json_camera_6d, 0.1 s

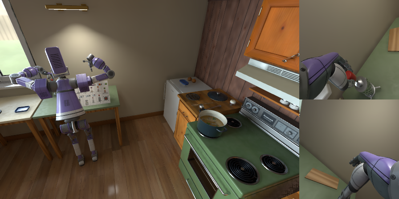R -756 -402 1847, -9 75 66, -40 -63 66, 96, tips 15 -12 123, 21 106 124, 4 106 125, -13 107 122. L -1318 -261 1921, -3 85 53, -11 53 -84, 21, tips 17 -29 124, 24 -65 126, 5 -65 125, -10 -43 56. Base. Camera 1039, 2 -85 -53
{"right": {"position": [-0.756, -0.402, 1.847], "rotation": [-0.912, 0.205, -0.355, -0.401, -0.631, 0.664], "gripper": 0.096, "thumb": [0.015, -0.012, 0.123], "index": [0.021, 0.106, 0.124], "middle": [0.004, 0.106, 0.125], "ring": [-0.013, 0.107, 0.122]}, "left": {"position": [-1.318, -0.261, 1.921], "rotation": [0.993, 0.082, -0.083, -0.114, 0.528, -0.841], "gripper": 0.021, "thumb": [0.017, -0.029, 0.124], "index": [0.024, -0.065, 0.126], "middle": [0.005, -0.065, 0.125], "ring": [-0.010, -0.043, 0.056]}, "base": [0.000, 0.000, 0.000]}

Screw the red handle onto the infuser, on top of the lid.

{"right": {"position": [-0.756, -0.403, 1.848], "rotation": [-0.912, 0.206, -0.355, -0.401, -0.631, 0.664], "gripper": 0.096, "thumb": [0.015, -0.012, 0.123], "index": [0.021, 0.106, 0.124], "middle": [0.004, 0.106, 0.125], "ring": [-0.013, 0.107, 0.122]}, "left": {"position": [-1.321, -0.259, 1.923], "rotation": [0.871, 0.274, -0.408, -0.491, 0.457, -0.742], "gripper": 0.006, "thumb": [0.016, -0.054, 0.114], "index": [0.021, -0.048, 0.121], "middle": [0.005, -0.053, 0.120], "ring": [-0.010, -0.042, 0.056]}, "base": [0.000, 0.000, 0.000]}
